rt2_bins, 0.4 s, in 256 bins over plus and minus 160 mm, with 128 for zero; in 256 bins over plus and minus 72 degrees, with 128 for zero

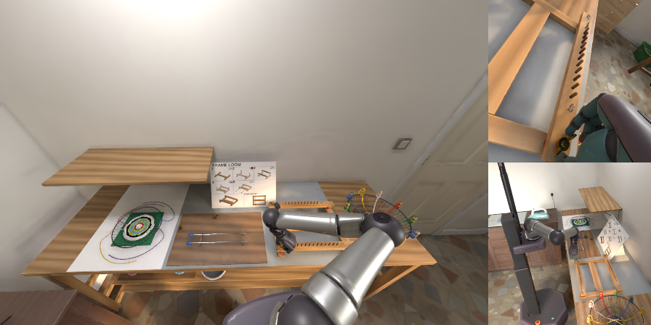R 380 -123 80, 8 16 -98, -39 -90 -18, 13, tips 14 27 124, 15 67 125, 6 43 74, -10 40 66, -21 39 60. Base. Camera 27 136 889, 78 -15 -60, -19 -98 0

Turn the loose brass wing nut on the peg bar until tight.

0 128 129 128 128 127 37 221 128 128 129 128 128 128 128 128 128 128 128 128 128 128 128 128 128 128
